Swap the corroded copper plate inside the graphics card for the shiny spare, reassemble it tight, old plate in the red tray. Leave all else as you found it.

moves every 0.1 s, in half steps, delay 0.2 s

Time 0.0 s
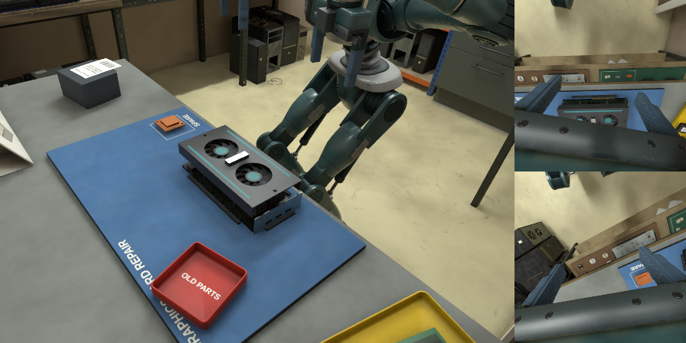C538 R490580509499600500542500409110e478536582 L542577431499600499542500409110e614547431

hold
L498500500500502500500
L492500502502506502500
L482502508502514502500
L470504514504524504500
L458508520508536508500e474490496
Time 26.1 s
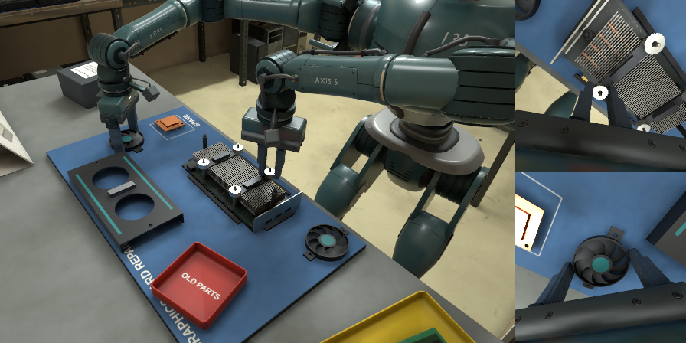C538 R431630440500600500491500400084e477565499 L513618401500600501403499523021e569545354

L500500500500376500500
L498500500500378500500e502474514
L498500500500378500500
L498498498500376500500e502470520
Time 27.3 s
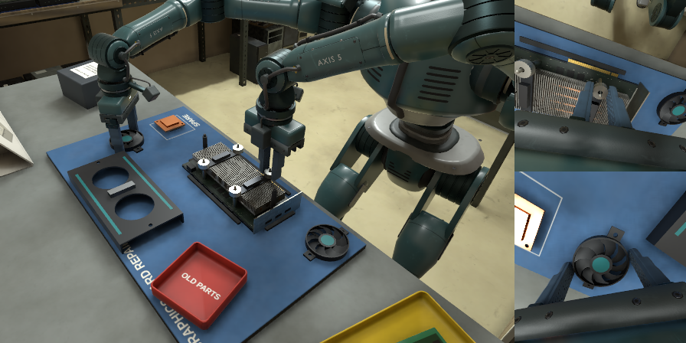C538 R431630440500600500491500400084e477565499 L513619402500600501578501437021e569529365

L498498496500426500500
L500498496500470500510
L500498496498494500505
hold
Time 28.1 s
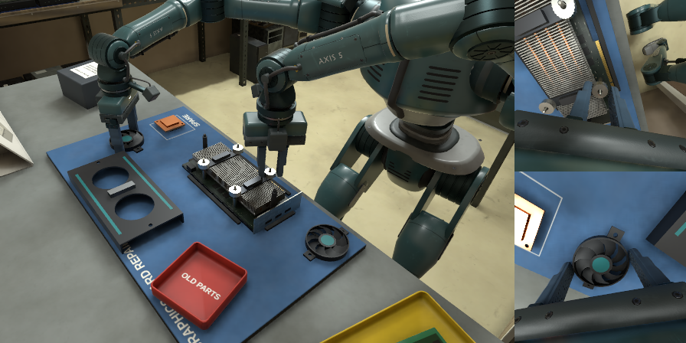C538 R431630440500600500491500400084e477565499 L513618402500600500599500510026e570528365

L494490500502618502500e502524474
L500492500502624500500e502522478
L500496500500624500500e500524480
L500500502500624500500
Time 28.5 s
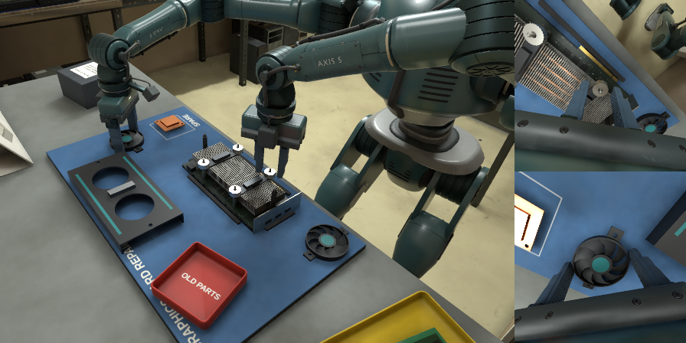C538 R431630440500600500491500400084e477565499 L513617401500600501589501455034e570532361

L500500500500624500500
L500500500500624500500e500524486
L500500502500622500500
L500500502500624500500e500522488
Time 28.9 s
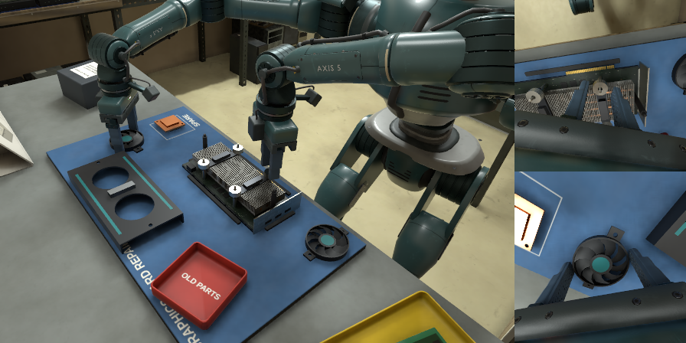C538 R431630440500600500491500400084e477565499 L513616401500600501520501402034e570539356

L500500500500624500500
L500500500500624500500e498522492
L500502500500622500500
L500500500500622500500e500516494
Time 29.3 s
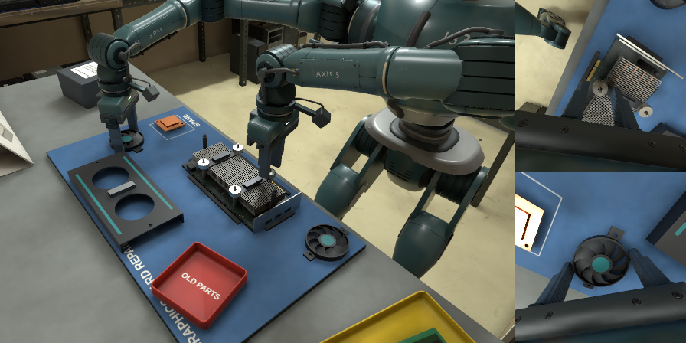C538 R431630440500600500491500400084e477565499 L513616401500600501435500424034e569543354

L500500500500624500500
L500500500500622500500e498516496
L500502500500622500500
L500502500500624500500e500512496
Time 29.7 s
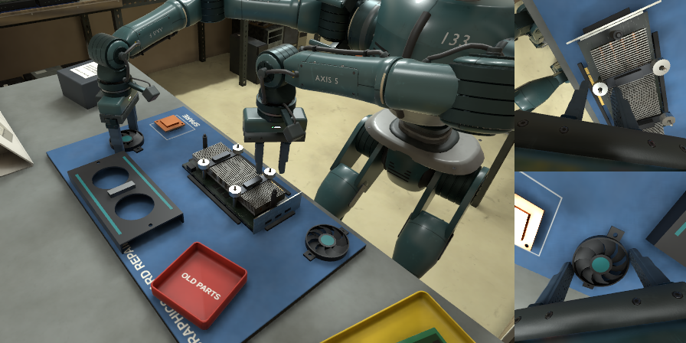C538 R431630440500600500492500400084e477565499 L513616401500600501400500503034e569548352

L500504500500624500500
L500506500500624500500e500516496
L500510500500622500500
L500510500500614500466e498516498
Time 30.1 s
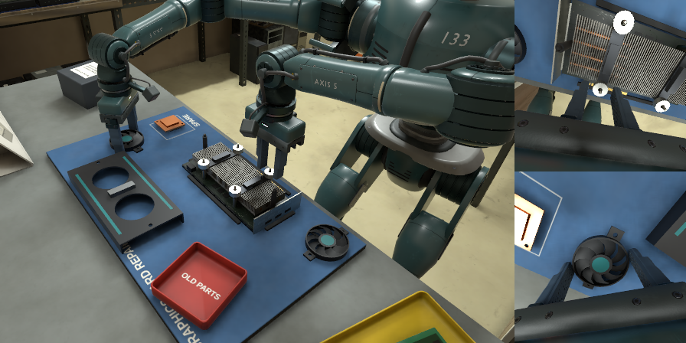C538 R431630440500600500492500400084e477565499 L513617401500600500440499580034e569551352

L500506502500574500500e498508500
L500500500500530500500
hold
hold
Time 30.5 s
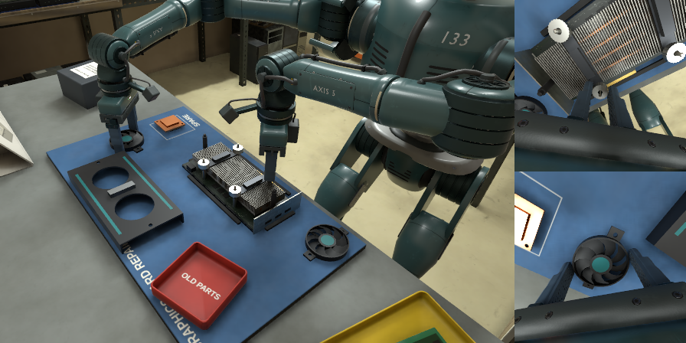C538 R431630440500600500491500400084e477564499 L513618401500600500511500599023e569554351

hold
R500496500 L500500500500450500500
R500490500 L500500500500400500500e502486502
R500482500 L500500500500378500500
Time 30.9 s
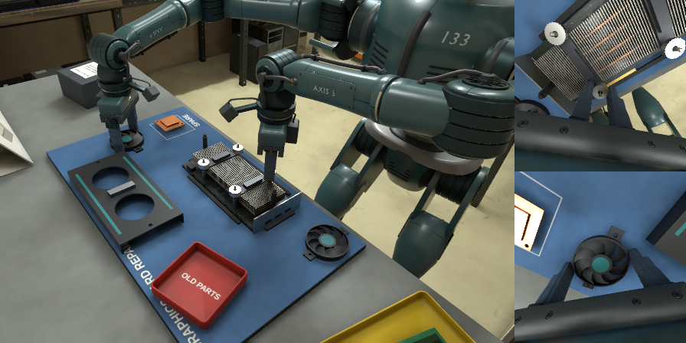C538 R431630440500600500491500400084e477564499 L513618401500600500510500599022e569554351

R500476500498506500460 L500500500500378500500
R504472496498530500460 L500500500500376500500e500486504
R510474492500562498460e500486498 L500500500500374500500
R524474484502590498460e500484498 L500500500500378500500
